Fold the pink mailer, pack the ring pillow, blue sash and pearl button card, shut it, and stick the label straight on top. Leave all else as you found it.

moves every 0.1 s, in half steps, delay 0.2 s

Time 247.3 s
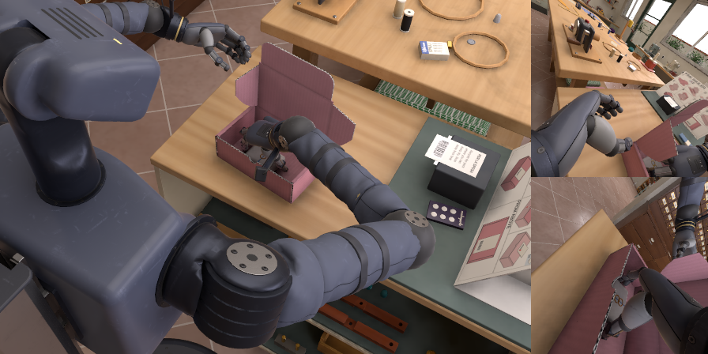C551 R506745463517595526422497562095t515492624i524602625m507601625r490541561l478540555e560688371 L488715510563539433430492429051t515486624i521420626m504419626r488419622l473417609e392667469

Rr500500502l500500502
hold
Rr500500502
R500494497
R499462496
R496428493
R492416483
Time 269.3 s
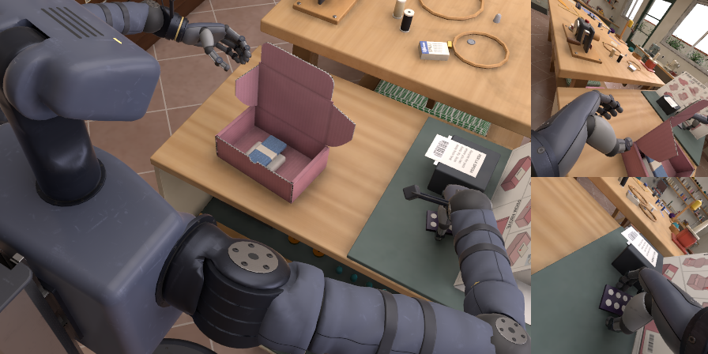C551 R600743418501600502536498593059t515510624i523584625m506584625r490540566l479539560e577671319 L488715510563539433430492429051t515486624i521420626m504419626r488419622l473417609e393667469

R503502500500496500500t499512500i500488500m500488500
Rt499512500i500490500m500489500
Rt499501500i500501500m500500499
Rt500504499i500500499m500499499r500501499l500500498
Rr500500497
Rt500506500i500498500m500497500l500500497
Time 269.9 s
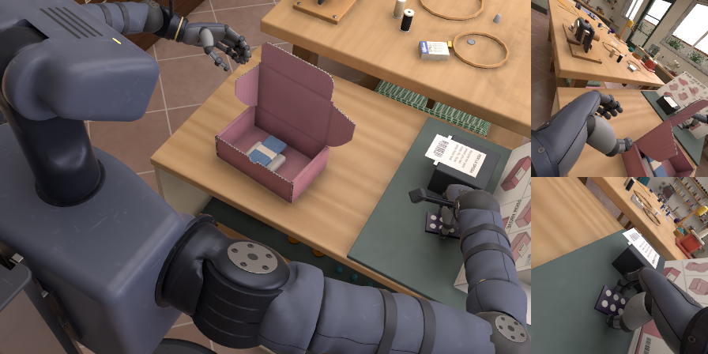C551 R601743418501600502531498595047t516513625i524574626m506575626r490540566l479539560e577671320 L487715510563539433430492429051t515486624i521420626m504419626r488419622l473417609e393667469

R500498500r500500497
R499482496t499505500l500500498
R498460491r500501498l500501498
R495442486m500497499
R491440481
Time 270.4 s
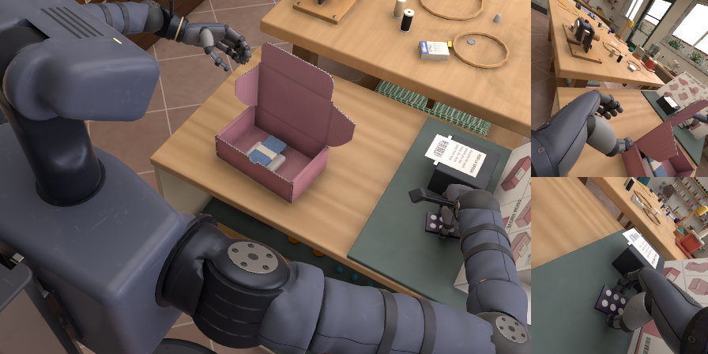C551 R601742418501600501531498595047t516514625i524575625m506576626r490540562l479539556e577670319 L488715510563539433430492429051t515486624i521420626m504419626r488419622l473417609e393667469

R495462486
R499486496
hold
Rt501505500
R490498501500496500500
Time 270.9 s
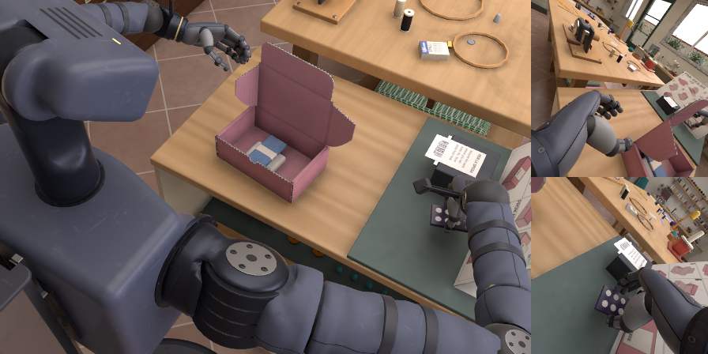C551 R600731414501600502531498595047t515513625i524575625m506576625r490541561l478540555e577666314 L487715510563539433430492429051t515486624i521420626m504419626r488419622l473417609e393667469

R447490508500478500500
R400480515500460500500e501490499
R377476520500452500500e503492506
R375476520500452500500e504496516
R375478517499450501500
